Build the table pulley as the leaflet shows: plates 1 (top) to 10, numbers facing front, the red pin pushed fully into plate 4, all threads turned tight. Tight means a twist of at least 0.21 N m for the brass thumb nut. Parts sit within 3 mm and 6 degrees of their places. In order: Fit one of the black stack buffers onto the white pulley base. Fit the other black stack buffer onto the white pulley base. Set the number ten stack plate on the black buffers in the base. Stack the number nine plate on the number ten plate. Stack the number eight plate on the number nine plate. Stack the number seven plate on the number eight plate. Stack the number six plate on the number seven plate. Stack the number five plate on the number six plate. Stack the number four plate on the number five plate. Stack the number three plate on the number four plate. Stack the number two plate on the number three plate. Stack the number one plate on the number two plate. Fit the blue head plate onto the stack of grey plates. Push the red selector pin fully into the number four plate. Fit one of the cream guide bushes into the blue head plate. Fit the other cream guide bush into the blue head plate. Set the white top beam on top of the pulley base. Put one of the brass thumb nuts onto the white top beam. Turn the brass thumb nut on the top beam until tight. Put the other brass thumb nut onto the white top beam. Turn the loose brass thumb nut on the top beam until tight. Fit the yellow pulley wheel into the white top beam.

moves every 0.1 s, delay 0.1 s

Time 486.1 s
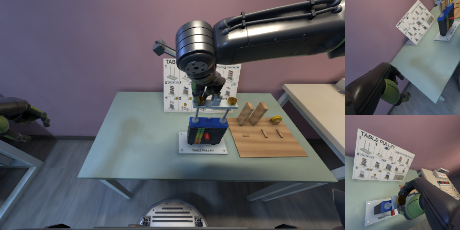C548 R524572333501600500557499582025t512526624i523566625m506566625r490540560l478540554e585511298 L402577305501600500458500409024t515480625i515426625m506457574r490460566l479461560e375532211 E500549

R502500500499457500500m500501499
R502499499500449500500
R502499499500447500500t500499500i500501500m500501500r500500501l500500501
R501499500500448500500
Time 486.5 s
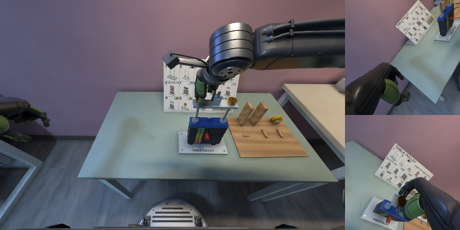C548 R524572332501600499490501599028t513525624i523568625m506568624r490540561l478540555e602520293 L402576305500600500458500409024t515480625i515426625m506457574r490460566l479461560e374532211 E500549

R501499500500451500500t500499500r500500502l500500502
R501499500500453501500t501499500i500501500m500502500r500500502l501499502
R501500500500454501500r500500502l501499503e516521493
R501500501500456501500t502502501i500497500m500498501r500500504l500499503
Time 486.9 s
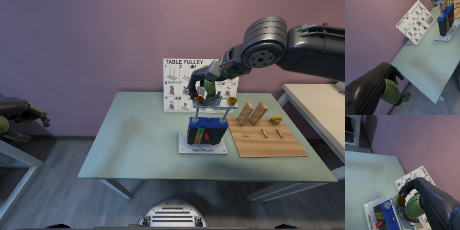C548 R524572332501600499427501569030t514524624i523569625m506569624r490540563l479539557e612531288 L402576305501600500458500409024t515480625i515426625m506457574r490460566l479461560e374532211 E500549

R501499501500461501500t501504501i500496500
R501500500500469500500i500496500m500496500
R501500500501490500500i500496500m500495500
R501499500501513500500t501507498i500498499m500498499r500500499
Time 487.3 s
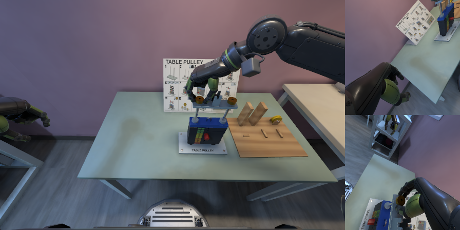C548 R524572332501600499406501533025t515526625i523566625m506566625r490540566l478539559e612536290 L402576305500600500458500409024t515480625i515426625m506457574r490460566l479461560e374532211 E500549

R501499499500531500500t501517495i499494498m500494498r500500497l501501498
R501500499500541500500t502523492i499491497m500492496l501501497
R500499499500546500500t503518495i499492498m500494498r500500497
R499499500500548500500t505519494i499491497m499493497r500500497l501500498
